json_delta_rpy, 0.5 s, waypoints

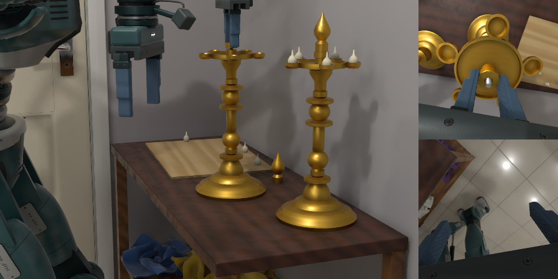R 301 -389 1020, 0 0 -100, -33 -94 -1, 110. L 495 100 1077, 0 0 -100, -21 98 0, 27. Base. Camera 341 -1462 1199, 6 97 -22, 100 -7 0

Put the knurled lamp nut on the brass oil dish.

{"right": {"position": {"x": -0.4, "y": -0.1, "z": 0.0}}, "left": {"position": {"x": -1.6, "y": 0.5, "z": -0.1}, "rotation": {"roll": 0.0, "pitch": -0.1, "yaw": -56.9}, "grip": 0.35}, "base": {"forward": -0.1, "left": 0.1, "turn_left": 0.0}}
